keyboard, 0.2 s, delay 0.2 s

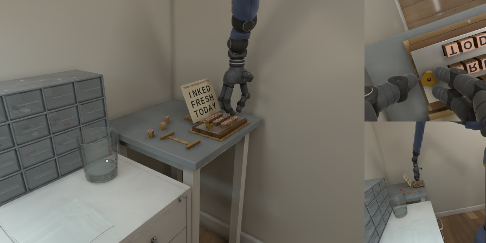R 215 353 1056, 1 100 0, -87 1 -48, 21, tips 0 -23 177, 15 21 178, -15 21 178. Base. Camera 409, 0 36 93, 100 1 0

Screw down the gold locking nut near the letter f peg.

> f3 q1
